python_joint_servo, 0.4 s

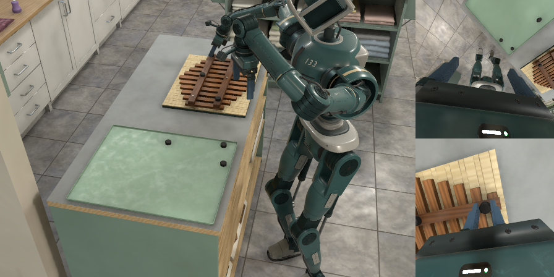R joints 96 113 -119 73 101 -43 -12, 214 -761 69, 35 -21 -91, -53 -85 0, 25. L joints 116 31 -75 94 -64 115 -108, 398 123 447, 0 0 -100, 0 -100 0, 110. Torso joints 481. Base. Camera 902 1343 1297, -23 -74 -63, -95 31 -1
right.servo_j([1.676, 1.976, -2.078, 1.271, 1.754, -0.752, -0.214])
right.gripper.move(0.025)
left.servo_j([2.022, 0.541, -1.316, 1.636, -1.112, 2.002, -1.893])
left.gripper.move(0.110)
torso.move(0.481)
base.move(0.000, 0.000, 0.000)

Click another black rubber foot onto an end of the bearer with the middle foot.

right.servo_j([1.652, 1.850, -2.085, 1.136, 1.799, -0.910, -0.218])
right.gripper.move(0.000)
left.servo_j([2.022, 0.540, -1.316, 1.635, -1.113, 2.003, -1.892])
